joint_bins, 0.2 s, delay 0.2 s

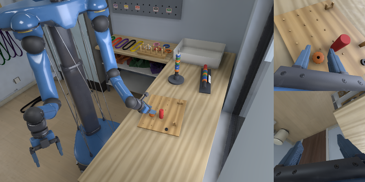R joints 23 20 110 0 -108 -23, 549 -417 241, 35 -15 -93, 3 99 -15, 94. L joints -14 11 81 -45 -94 -88, 516 271 62, 12 70 -70, 99 -17 -1, 47. Torso joints 716. Base. Camera 1205 -366 1003, -62 47 -63, 64 77 -6

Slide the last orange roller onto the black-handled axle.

128 128 128 128 128 128 255 128 128 128 128 128 128 128 128 128 128 128
